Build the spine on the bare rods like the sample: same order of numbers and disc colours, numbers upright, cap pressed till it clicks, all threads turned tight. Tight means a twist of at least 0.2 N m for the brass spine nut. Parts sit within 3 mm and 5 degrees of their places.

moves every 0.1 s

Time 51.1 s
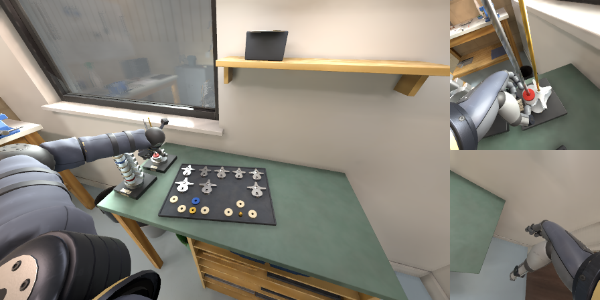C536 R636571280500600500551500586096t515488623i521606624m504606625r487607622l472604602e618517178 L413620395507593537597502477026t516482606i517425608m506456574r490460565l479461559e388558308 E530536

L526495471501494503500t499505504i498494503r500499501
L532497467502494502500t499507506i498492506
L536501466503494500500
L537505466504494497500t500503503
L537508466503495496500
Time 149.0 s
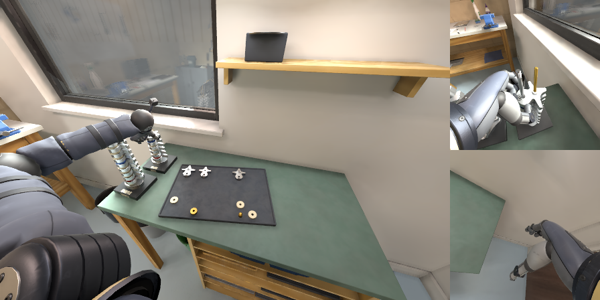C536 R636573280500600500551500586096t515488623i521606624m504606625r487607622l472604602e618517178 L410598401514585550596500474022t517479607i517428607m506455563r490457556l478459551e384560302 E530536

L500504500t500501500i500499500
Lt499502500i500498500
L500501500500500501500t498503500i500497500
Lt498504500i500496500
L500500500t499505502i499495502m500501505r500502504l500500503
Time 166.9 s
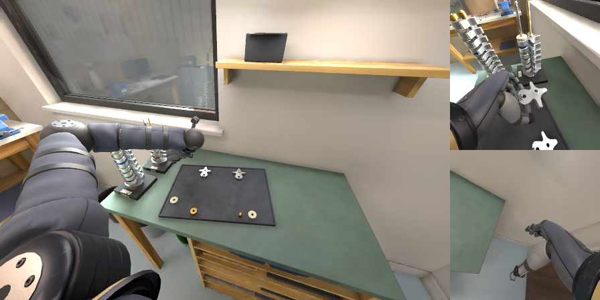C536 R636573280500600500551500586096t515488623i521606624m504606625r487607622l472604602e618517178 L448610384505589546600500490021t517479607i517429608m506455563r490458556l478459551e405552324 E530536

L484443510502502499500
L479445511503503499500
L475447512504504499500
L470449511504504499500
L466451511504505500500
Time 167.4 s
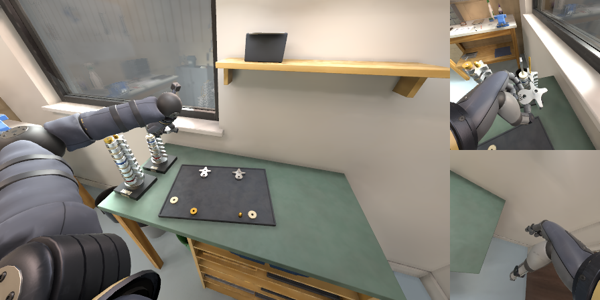C536 R636573280500600500551500586096t515488623i521606624m504606625r487607622l472604602e618517178 L435581390510586550599498483021t517479607i517429608m506455563r490458556l478459551e394551314 E530536

L461456509502505501500
L458462508501505501500
L459472506501504501500
L463483506501503501500
L472496510500503501500
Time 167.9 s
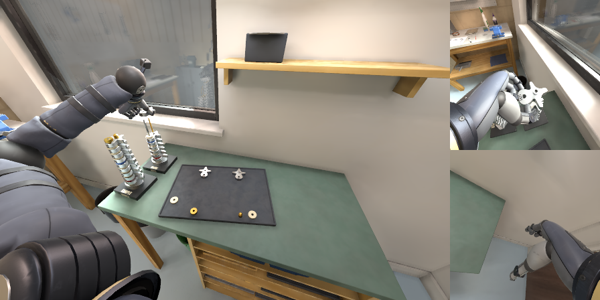C536 R636573280500600500551500586096t515488623i521606624m504606625r487607622l472604602e619517179 L414565395513585550597500475021t517479607i517429608m506455563r490458556l478459551e387555306 E530536

L481505514500502501500
L490511515
L496512513
L499508508501500500500
L500503503
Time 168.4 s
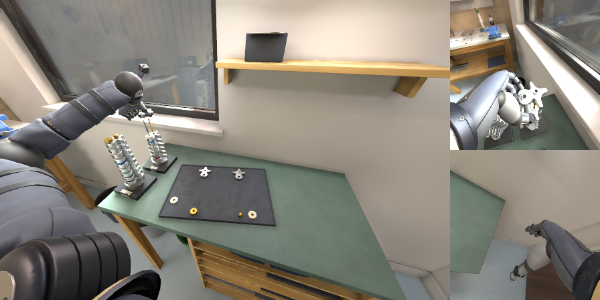C536 R636573280500600500551500586096t515488623i521606624m504606625r487607622l472604602e618517178 L410570401513585550597500474021t517479607i517429608m506455563r490458556l478459551e387556306 E530536

hold
hold
hold
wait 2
L500504498
L500509497501500500500
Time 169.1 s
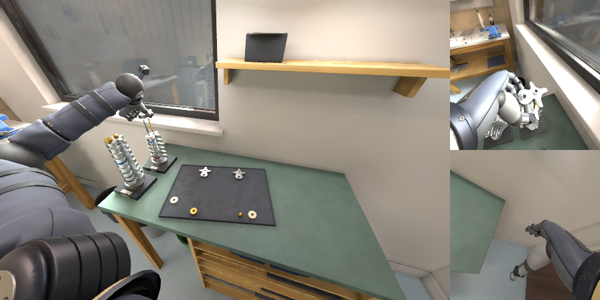C536 R636573280500600500551500586096t515488623i521606624m504606625r487607622l472604602e618517178 L410571401513585551597500474021t517479607i517429608m506455563r490458556l478459551e386556306 E530536

L500510498
L500509500
L500508500
L500507500
L500504499
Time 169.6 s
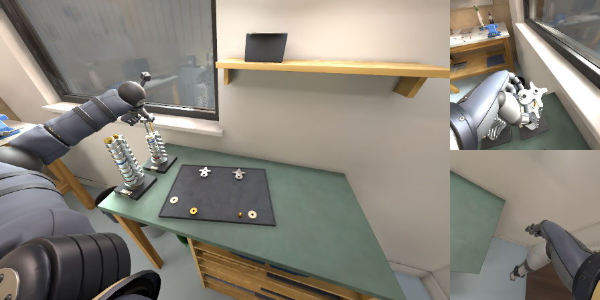C536 R636573280500600500551500586096t515488623i521606624m504606625r487607622l472604602e618517178 L410576401513585551597501474021t517479607i517429608m506455563r490458556l478459551e385557304 E530536

hold
hold
L500500500
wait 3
L500510500
L500521500
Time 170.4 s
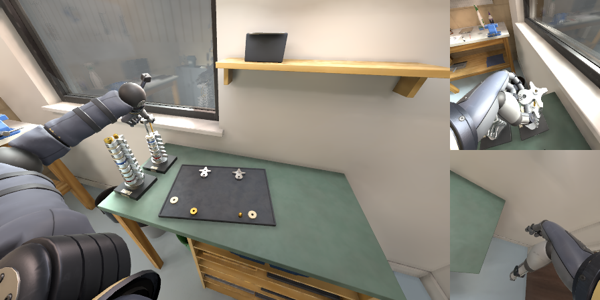C536 R636573280500600500551500586096t515488623i521606624m504606625r487607622l472604602e618517178 L410578401513585551597501474021t517479607i517429608m506455563r490458556l478459551e385558304 E530536

L500530500
L500532500
L500527499
L500518499t501491497i501509496
L500510500t500497499i500503499
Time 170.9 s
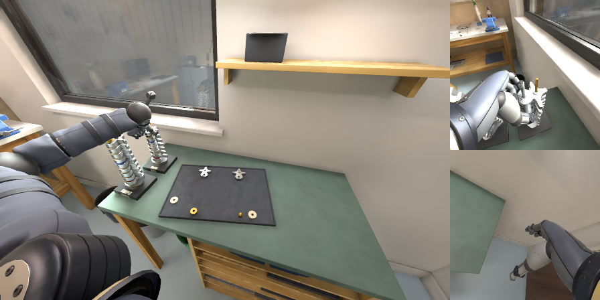C536 R636573280500600500551500586096t515488623i521606624m504606625r487607622l472604602e618517178 L410593400513585551597501474021t517479607i517429608m506455563r490458556l478459551e384560302 E530536

L500504500t500501500i500499500
Lt500503500i500498500
Lt498504500i500497500
L500501500t499504501i500496500
Lt499504501i499495500m500501505r500500503l500500503
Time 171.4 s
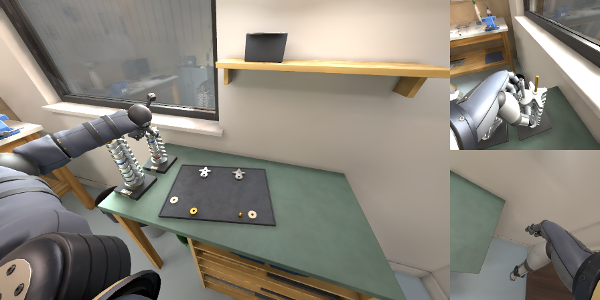C536 R636573280500600500551500586096t515488623i521606624m504606625r487607622l472604602e618517178 L410594401513585551597501474028t516483607i517425608m506455563r490458556l478459551e384560302 E530536

Lt500502500m500500506r500501504l500501503
Lm500500506r500500505l501502506
L500497500m500500506r500500504
L500490500m500501505r500500503l500500503
L500482498r500500502l500500502
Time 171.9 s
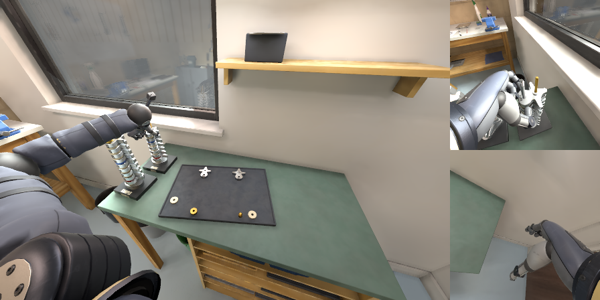C536 R636573280500600500551500586096t515488623i521606624m504606625r487607622l472604602e618517178 L410592401513585551597501474031t516485607i516422608m506456573r490458563l478461557e384560302 E530536

L501477494r500500502
L504473489t501496499i501504499r500501503l501501502
L507468484500499500500t500497500i500502500r500501502l501500501
L510468481499499499500t500499500i500501500r500501501
L515479482499499499500t500498500i500502500
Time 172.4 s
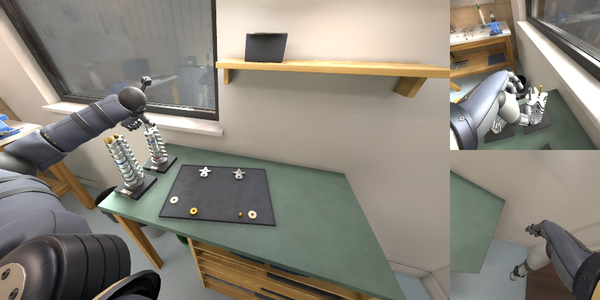C536 R636573280500600500551500586096t515488623i521606624m504606625r487607622l472604602e618517178 L413577394513585551597500475027t516482607i516424608m506457574r490459566l479461560e384559302 E530536

L521494485499498498500t501494498i501506498m500500498r500500498l500500498
L527511487499497495500t500499500i500501500m500500501r500501500l500501500
L531526489498497494500t500501500r500500501l500500501
L531538492497497496500i500498501
L528544494496497498500
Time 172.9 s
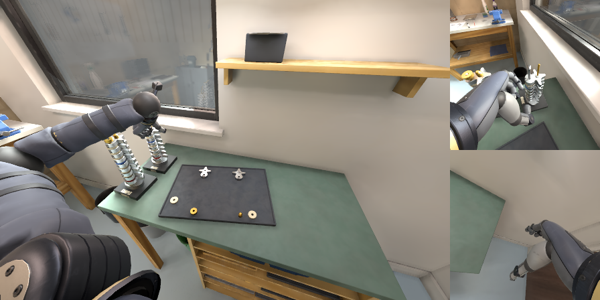C536 R636573280500600500551500586096t515488623i521606624m504606625r487607622l472604602e618517179 L427585387517585549598493480024t516480606i516426608m506457575r490460566l478461560e386557305 E530536

L525545492495498501500
L522544486494498504500
L518541476495498505500
Re500500500 L515538468495499504500e506499507
L513536463496499503500
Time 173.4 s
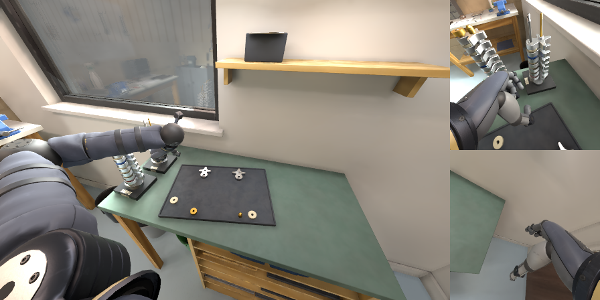C536 R636573280500600500551500586096t515488623i521606624m504606625r487607622l472604602e618517178 L438609376510590542599497484024t516481606i517426608m506457575r490460566l478461560e391557311 E530536

L511534460497499503500
L509533457497499502500
L509531457497499501500
L508529457498499501500
L507525461
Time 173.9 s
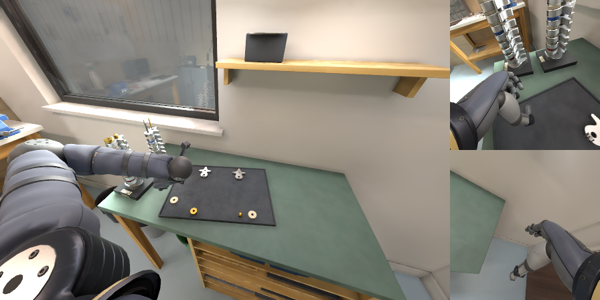C536 R636573280500600500551500586096t515488623i521606624m504606625r487607622l472604602e618517178 L444626353505592538599500486024t516481606i517426608m506457575r490460566l478461560e394559314 E530536

L505519470499500500500
L503512480498500500500
L501506489
hold
L500501500500500500500
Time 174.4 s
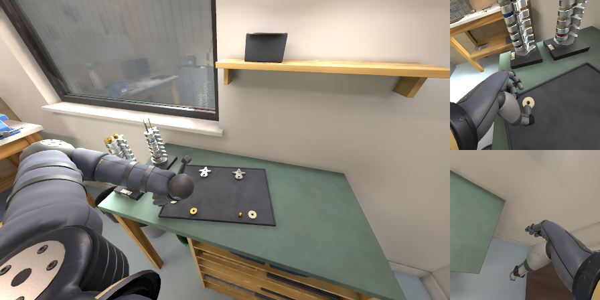C536 R636573280500600500551500586096t515488623i521606624m504606625r487607622l472604602e618517178 L445632343505593537599500487024t516481606i517426608m506457575r490460566l478461560e395561316 E530536

hold
L500500500
hold
hold
L501509500500493500500
L501518500500487500500e518501517
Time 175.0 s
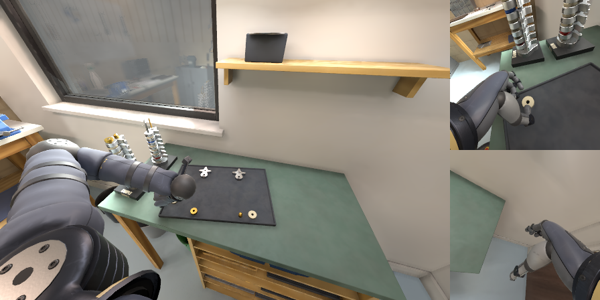C536 R636573280500600500551500586096t515488623i521606624m504606625r487607622l472604602e619517179 L445635344503593537600500493024t516481606i517426608m506457575r490460566l478461560e397561318 E530536

L501520500500490500500
L501515500500496500500t501496500i500504500
L500510499t502489500i501510500
L499505500t500498499i500502499m500500499r500500499l500500499
Lt500502500i500502500
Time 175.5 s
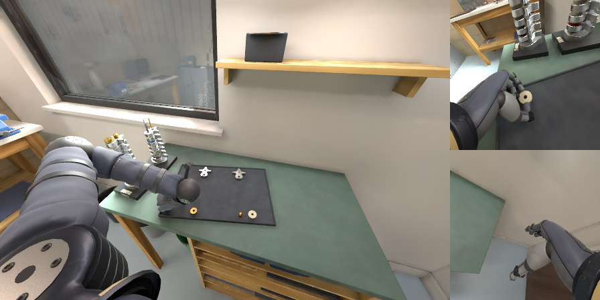C536 R636572280500600500551500586096t515488623i521606624m504606625r487607622l472604602e618517179 L445641344500593538600500500017t517476606i517432607m506457574r490460566l478461559e402562322 E530536

L500501500t499502499i500502499
Lt500498499i501505499m500500498r500500498l501500498
Lt500496499i501505499m500500497r500500497l501499497
Lt501495499i501505499m500500497r500500497
Lt501494499i501506499m500500497r500500497l501500498
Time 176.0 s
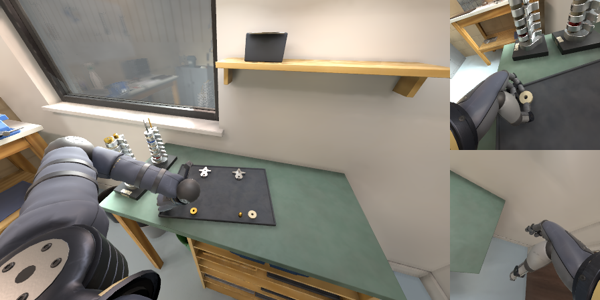C536 R636573280500600500551500586096t515488623i521606624m504606625r487607622l472604602e618517179 L445641344500593538600500500016t517476606i518433607m506457571r490460562l479460556e402562322 E530536

Lt500494498i501508497m500500497r500500497l500500498
Lt500493498i501509497m500500497l500500498
Lm500500497r500499497l500499498
hold
L500500500m500500497r500499497l500499498
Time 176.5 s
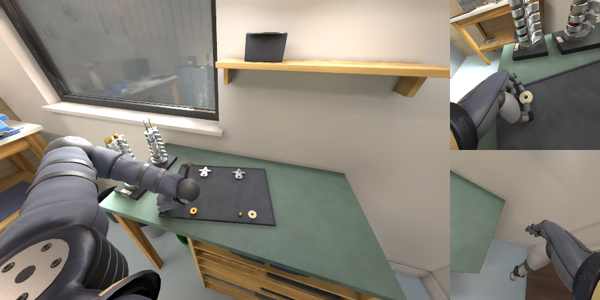C536 R636573280500600500551500586096t515488623i521606624m504606625r487607622l472604602e618517179 L445641344500593538600500500015t517475607i517433608m506457566r490459559l478459553e402562322 E530536

L500491500
L499482500
L499482502t501496497i501507497m500499498r500499499l500499499
L498486504t501498498i501505498
L496487512m500499500r500499500l501500500
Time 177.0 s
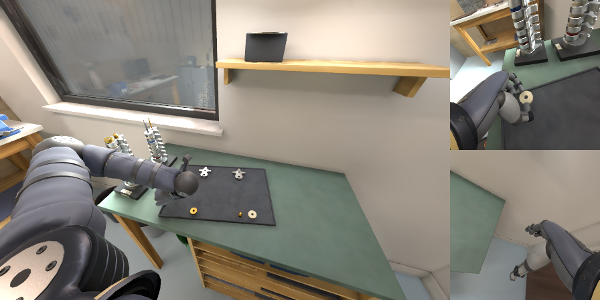C536 R636572280500600500551500586096t515488623i521606624m504606625r487607622l472604602e618517179 L445634344500593537600500500016t517475607i517433608m506456563r490458556l478458551e399560320 E530536

L492485523501501499500
L487480535501502498500m500500502r500500501
L483475544502503497500
L481472548504503495500l500501501
L480469548505503493500t500497498i501506497
